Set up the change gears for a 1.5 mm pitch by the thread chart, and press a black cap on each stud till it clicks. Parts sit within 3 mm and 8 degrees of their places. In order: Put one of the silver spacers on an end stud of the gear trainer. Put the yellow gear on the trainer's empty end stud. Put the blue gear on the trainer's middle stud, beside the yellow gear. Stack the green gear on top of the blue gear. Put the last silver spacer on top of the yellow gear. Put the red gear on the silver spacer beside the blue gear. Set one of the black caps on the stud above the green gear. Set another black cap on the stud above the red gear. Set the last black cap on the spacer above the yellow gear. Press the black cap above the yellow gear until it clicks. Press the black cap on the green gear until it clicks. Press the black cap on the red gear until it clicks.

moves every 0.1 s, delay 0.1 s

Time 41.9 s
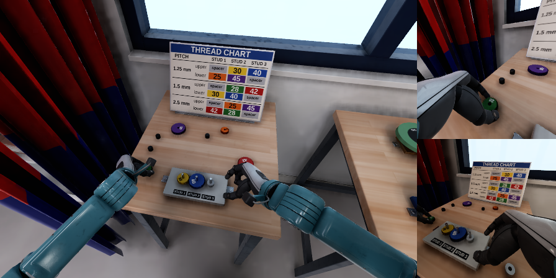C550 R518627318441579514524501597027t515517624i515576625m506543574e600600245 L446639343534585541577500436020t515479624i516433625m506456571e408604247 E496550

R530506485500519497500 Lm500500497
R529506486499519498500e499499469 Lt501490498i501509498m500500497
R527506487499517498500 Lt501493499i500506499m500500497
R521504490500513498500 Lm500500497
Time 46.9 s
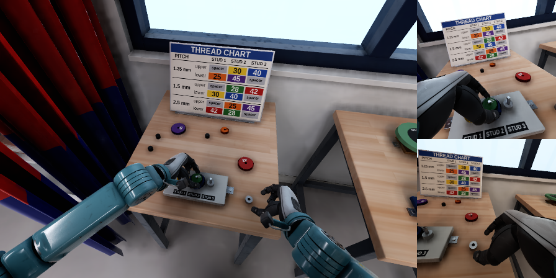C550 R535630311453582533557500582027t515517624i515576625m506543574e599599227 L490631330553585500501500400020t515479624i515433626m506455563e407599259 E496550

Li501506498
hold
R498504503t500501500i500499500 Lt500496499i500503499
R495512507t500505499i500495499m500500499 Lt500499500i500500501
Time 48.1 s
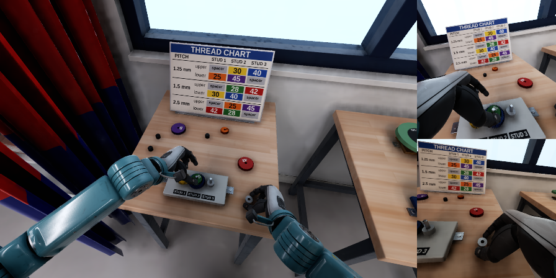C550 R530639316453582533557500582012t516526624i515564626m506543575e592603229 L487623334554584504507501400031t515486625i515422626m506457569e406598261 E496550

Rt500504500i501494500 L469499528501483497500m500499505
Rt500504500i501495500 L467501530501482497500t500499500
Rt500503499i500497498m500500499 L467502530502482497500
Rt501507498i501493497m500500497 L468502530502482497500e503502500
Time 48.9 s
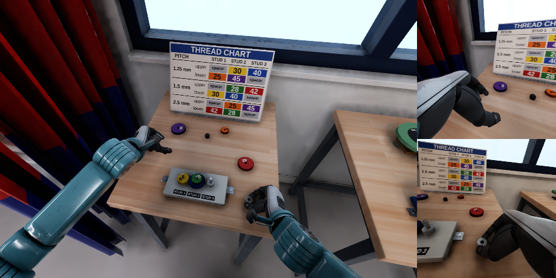C550 R530639316453582533557500582008t515529624i516560625m507544571e592603229 L460624359551579535556501417031t515485625i515422626m506456574e410599261 E496550

Rm500500497 L474509524502483497500t500499500i500502500
L472513526502484498500t500495499i500506499m500500499
Rm500500497 L475514524501487499500t500498500i500503500m499500500
L483513516501490499500t500498500i500503500
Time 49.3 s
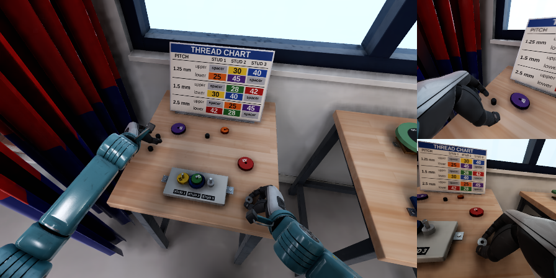C550 R530640316453582533557500582008t515529624i516560625m507544568e592603229 L449629370544576547573500432026t515482624i515426625m506456574e415600264 E496550

Rm500500497 L491508509501494499500t500494499i500506499m500500499
L497504503t500499500i500500499m500500501
Rm500500497 Li500498500
Lm500500501
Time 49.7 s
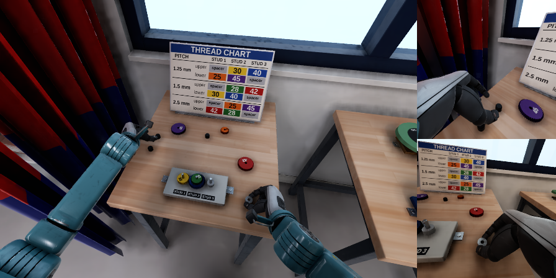C550 R530640316453582533557500582008t515529624i516560625m507544563e592603229 L446631373542575550577500436024t515480624i515426625m506457574e417600265 E496550

hold
R499494501m500501499
R497483501e501500507
R489474500500498500500e498503512
R477469499500494500500e490506516
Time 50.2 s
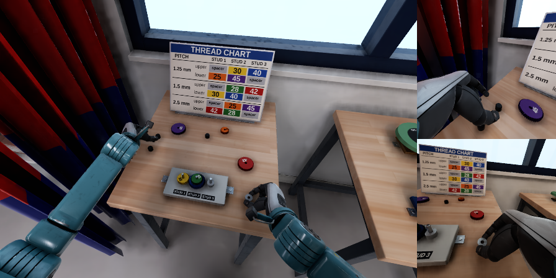C550 R528633316452582533556500583008t515529624i516560625m507545562e592604231 L446631373542576550577500436025t515481624i515425625m506457574e417600265 E496550

R465471500499490500500e481510520
R457477502499488500500e474511525
R453485507500487500500e472510530
R452490515500485500500e473507536
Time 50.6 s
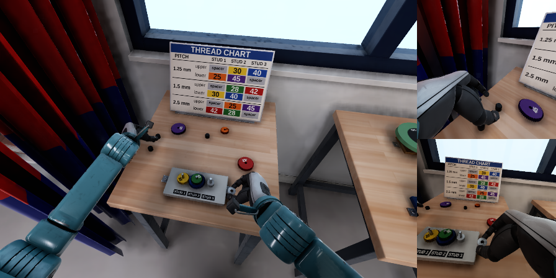C550 R511623317448582524542500591008t515529624i516560625m507545562e582608242 L446631373542576550577500436025t515481624i515425625m506457574e417600265 E496550

R453493521500485500500e473503540
R454494525500485500500
R456497525500486501500
R459500525500486501500
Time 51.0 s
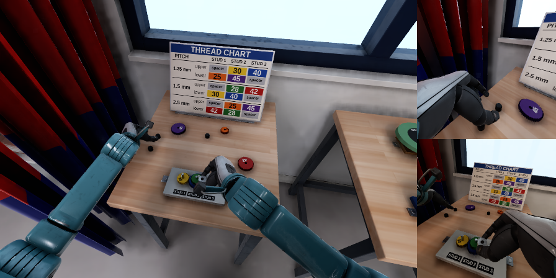C550 R491621326444582512521500598008t515529624i516560625m507545562e570609258 L446631373542576550577500436025t515481624i515425625m506457574e417600265 E496550

R466505520500488501500
R477509513500492501500
R489509506500496501500
R497505502
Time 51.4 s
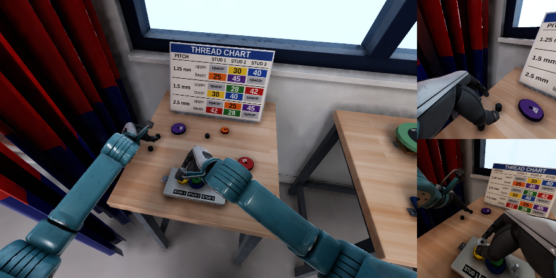C550 R480624332443582504508500600008t515529624i516560625m507545562e564607266 L446631373542576550577500436025t515481624i515425625m506457574e417600265 E496550

hold
R500501500500500500500
hold
hold
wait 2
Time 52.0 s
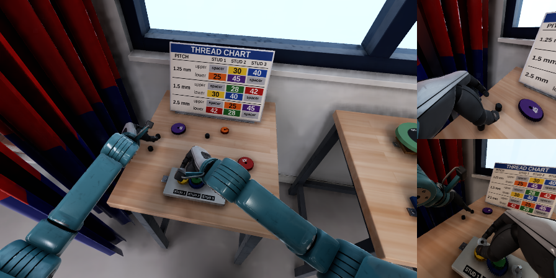C550 R480624332443582504508500600008t515529624i516560625m507545562e564607266 L446631373542576550577500436025t515481624i515425625m506457574e417600265 E496550

R500501500
R500503500
R500505500
R500505500
R501505500
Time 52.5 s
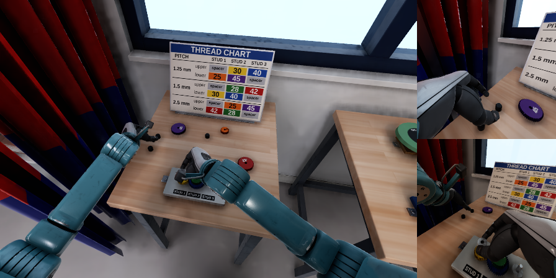C550 R480626332443582504508500600008t515529624i516560625m507545562e565607265 L446631373542576550577500436025t515481624i515425625m506457574e417600265 E496550

R501505500
R500505500
R500505500e503499502
R500505500
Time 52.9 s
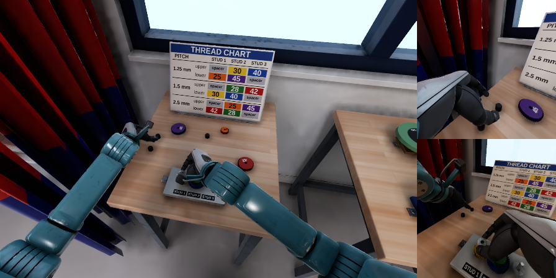C550 R480628332443582504508500600008t515529624i516560625m507545562e565607265 L446631373542576550577500436025t515481624i515425625m506457574e417600265 E496550

R500505500
R499505500
R499505500
R500505500
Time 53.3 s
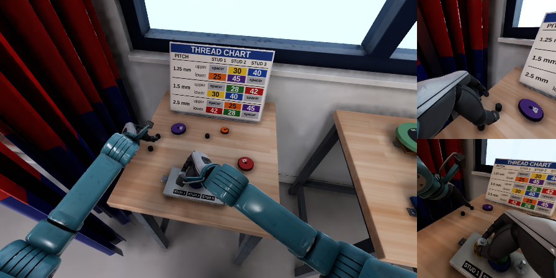C550 R480630332443582504508500600008t515529624i516560625m507545562e565607265 L446631373542576550577500436025t515481624i515425625m506457574e417600265 E496550

R500505500
R500504500
hold
hold
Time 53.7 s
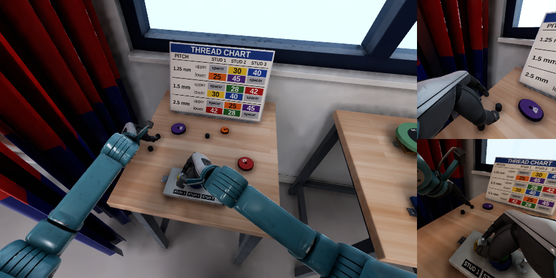C550 R480632332443582505508500600008t515529624i516560625m507545562e565607264 L446631373542576550577500436025t515481624i515425625m506457574e417600265 E496550

Rt501505499i501495499
R500500500t499500500i500499500
R500499500t500499500i500501500
R500498500t500498500i500501500
R500494500t500498500i500502500
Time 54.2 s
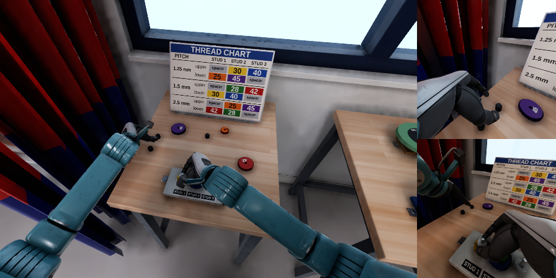C550 R480631332443582504508500600011t515528624i515562625m507545562e565607264 L446631373542576550577500436025t515481624i515425625m506457574e417600265 E496550

R501488500t500497500i500503500
R505481501500501500500t500496500i500507500m500499504
R513477502500503500500e509496508
R528485505500508500500m499500507e519497502
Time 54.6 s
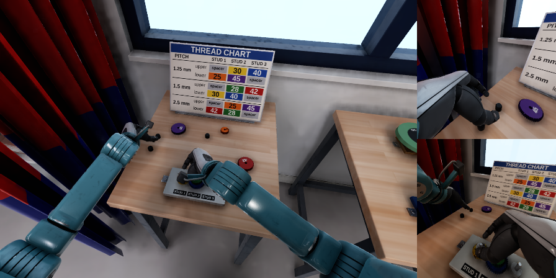C550 R483624332443582506510500599017t515524624i515568625m507544565e567606266 L446631373542575550577500436025t515481624i515425625m506457574e417600265 E496550

R541495507500513501500m499500506e524500490
R548500508500515502500m500500506e525501483
R550501508501515501500m500500502e525500482
R550502509501515501500m500500502e523499482
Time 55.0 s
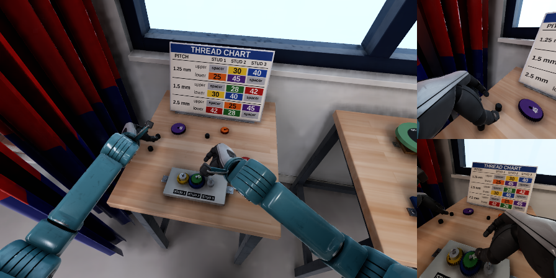C550 R502623336444581518530500595019t515523624i516570626m506544572e578606261 L446631373542575550577500436025t515481624i515425625m506457574e417600265 E496550

R549503509501516501500m500500502e520499483
R548505508500517501500
R546507508500517501500t500497501i499504500
R543510508501514501500t500491501i499509500m500500501
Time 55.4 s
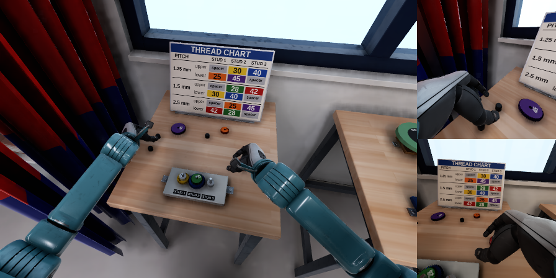C550 R523624340448579531552500585020t515522624i515571626m506544574e585606253 L446631373542576550577500436025t515481624i515425625m506457574e417600265 E496550

R539514507501511500500t501486500i500514500
R529515505500509500500t500483500i500516500e510497490
R518512503500506500500t500486500i500514500
R508507501500503500500t500491500
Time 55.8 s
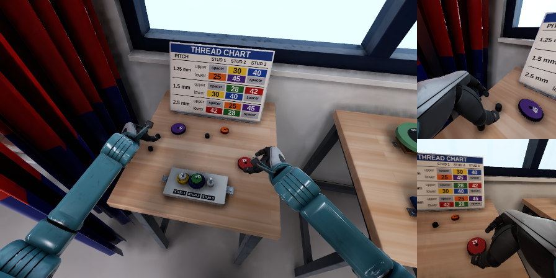C550 R536630343452579538563500578046t515505625i515589626m506543574e589605249 L446631373542575550577500436025t515481624i515425625m506457574e417600265 E496550

R502503500
hold
hold
R500500500
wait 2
R497507505
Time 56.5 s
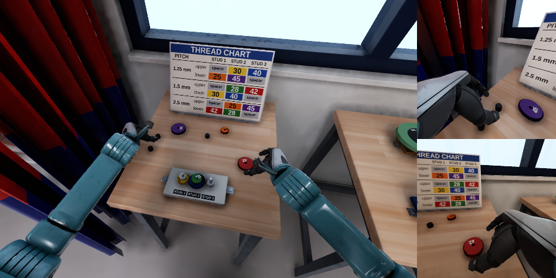C550 R537631343452579539563500577052t515501625i515593626m506543574e589605248 L446631373542576550577500436025t515481624i515425625m506457574e417600265 E496550

R493514510t500504500i500497500m500500499
R491516511t500501500i500499500m499500500
R492514509t500504500i500496500m499500500
R494512506t500504500m500500501
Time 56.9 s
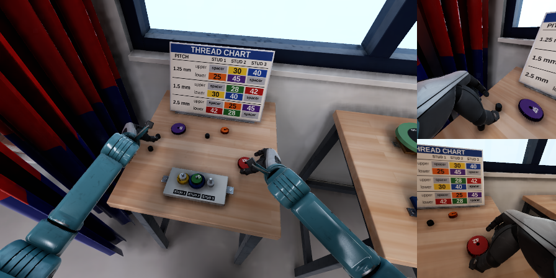C550 R534637347452579539563500577049t515503625i515591626m506543574e585606250 L446631373542576550577500436025t515481624i515425625m506457574e417600265 E496550

R495509505i500496500m501500500
R497505503t500504500i500497500
Rt500504500i500496500
hold
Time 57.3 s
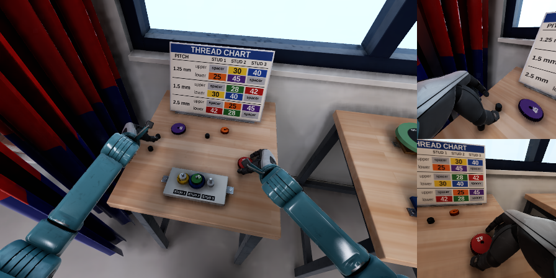C550 R532639348452579539563500577040t515509625i515584626m507543574e583607251 L446631373542576550577500436025t515481624i515425625m506457574e417600265 E496550

Rt500503500i500496500
Rt500503500i500496500
Rt500503500i500496500
Rt500503500i500496500
Rt500503500i500495500
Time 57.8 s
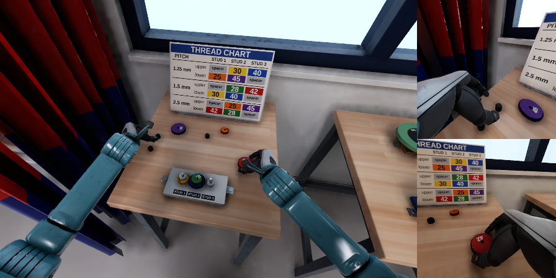C550 R532639348452579539563500577035t515512625i515580626m507543574e583607251 L446631373542576550577500436025t515481624i515425625m506457574e417600265 E496550

Rt500499500i500499500
Rt501505499i501494499m500500499
R499498500t501512499i501489499m500500497
R497488498t501517498i502485498
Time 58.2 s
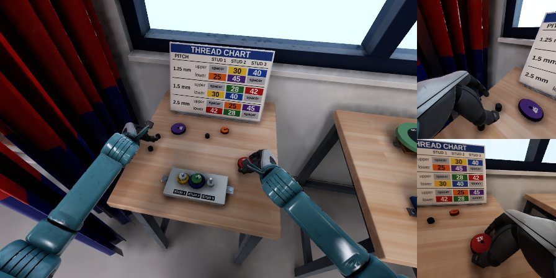C550 R532639348452579539563500577033t515513624i515578625m507544573e583607251 L446631373542576550577500436025t515481624i515425625m506457574e417600265 E496550

R493477495m500500497
R482471488500499500500t501517498i502483497m500500497e495502502
R470471480500498500500i501483497m500500497e488504501
R461476473500497500500m500500497e480506497
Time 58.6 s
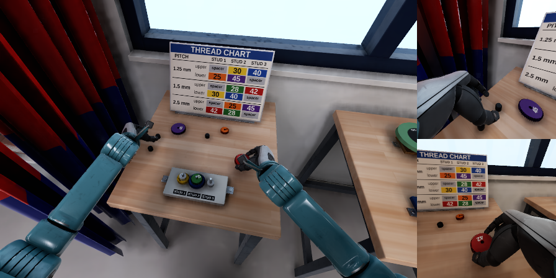C550 R525628343452579538562500578032t515514624i516577625m507544569e580608252 L446631373542576550577500436025t515481624i515425625m506457574e417600265 E496550

R457482470500497500500e474507494
R457486470500496500500m500500497e473507493
R460490473500496500500e479504498
R469499479500497500500m500500497e491501504
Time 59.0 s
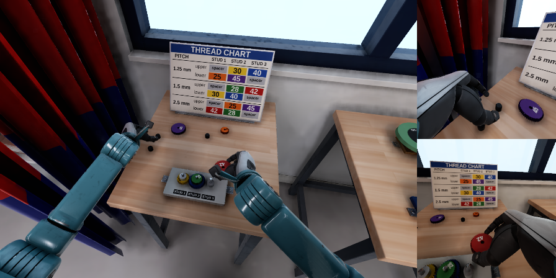C550 R505622329450579536558500582032t515514624i515577625m507544565e570610250 L446631373542576550577500436025t515481624i515425625m506457574e417600265 E496550

R481507487500498500500e497500503
R491507494
R497503498m500501499
hold
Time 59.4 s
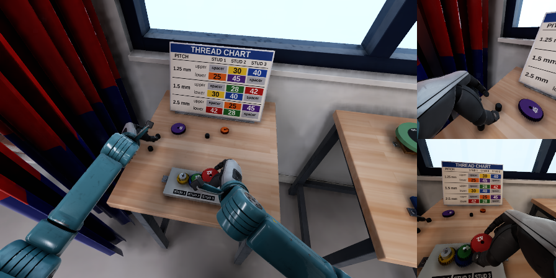C550 R501624327450579535557500582032t515514624i515577625m507544564e569610250 L446631373542576550577500436025t515481624i515425625m506457574e417600265 E496550

hold
hold
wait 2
R501501500500499500500
R501503501500497500500
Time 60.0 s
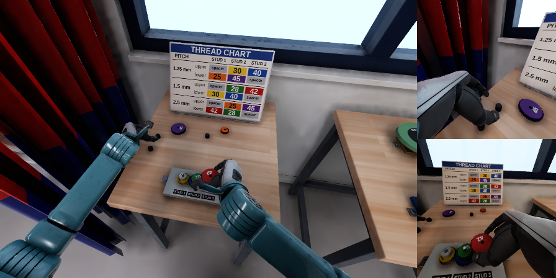C550 R502624327449579534556500583032t515514624i515577625m507545563e569610250 L446631373542576550577500436025t515481624i515425625m506457574e417600265 E496550

R501505501
R500505501500498500500
R500505500
R500505500
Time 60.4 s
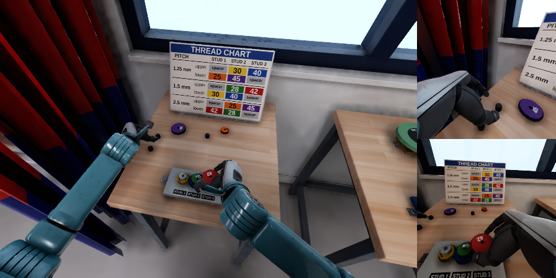C550 R502626327448579533554500584032t515514624i515577625m507545563e571610250 L446631373542576550577500436025t515481624i515425625m506457574e417600265 E496550

R500505500
R500505500
R500505500
R500505500
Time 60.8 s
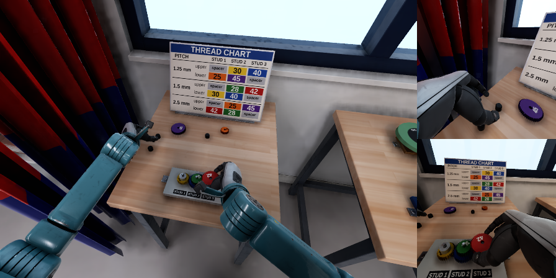C550 R502628327448579533554500584032t515514624i515577625m507545563e571610249 L446631373542576550577500436025t515481624i515425625m506457574e417600265 E496550

R500505500
R500505500
R500506500
R500506500
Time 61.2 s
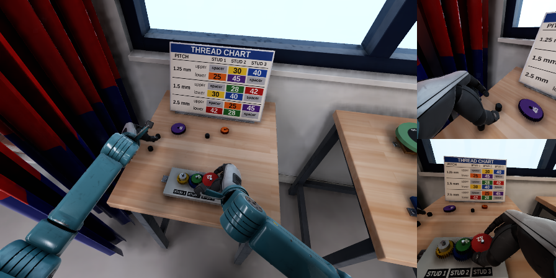C550 R502631327448579533554500584032t515514624i515577625m507545563e571610249 L446631373542576550577500436025t515481624i515425625m506457574e417600265 E496550

R500504500
hold
hold
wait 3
R500500500t500510499i501490499 L502507506t500497500i500503500
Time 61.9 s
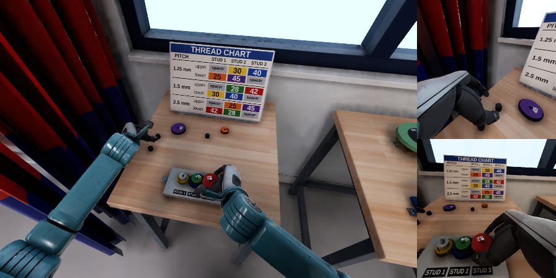C550 R502631327448579533554500584032t516514624i515577625m507545563e571610248 L446631373542576550577500436025t515481624i515425625m506457574e417600265 E496550

Rt500502500i500498500 L505514512t500495500i500504500m500500499
R500499500t500499500i500501500 L506516513t500498500i500502500m501500500
R500498500t500499500i500501500 L506514511500499500500t500495500i500505500m500500501
R500494500t500498500i500502500 L505511508m500500501e508497508
